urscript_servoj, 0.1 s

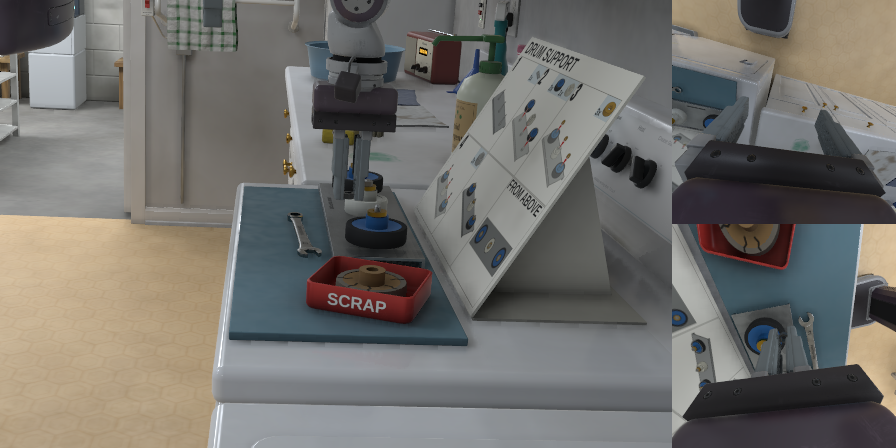R joints 16 52 18 76 0 34 -101, 511 -318 98, 0 0 -100, -100 8 0, 12. L joints -1 7 20 122 0 30 1, 356 184 252, 0 0 -100, 0 100 0, 94. Torso joints 903. Base. Camera 325 -1400 370, 15 95 -28, 99 -14 6
servoj([0.2775, 0.9159, 0.3057, 1.3268, -0.0082, 0.5919, -1.7656]) # right
rq_move(222) # right
servoj([-0.0141, 0.1286, 0.3542, 2.1248, 0.0031, 0.5274, 0.0112]) # left
rq_move(0) # left
set_torso([0.903])
set_base([0.000, 0.000, 0.0000])

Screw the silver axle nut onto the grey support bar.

servoj([0.2320, 0.9574, 0.2569, 1.2437, -0.0068, 0.6815, -2.1754]) # right
rq_move(254) # right
servoj([-0.0141, 0.1274, 0.3543, 2.1261, 0.0037, 0.5271, 0.0106]) # left
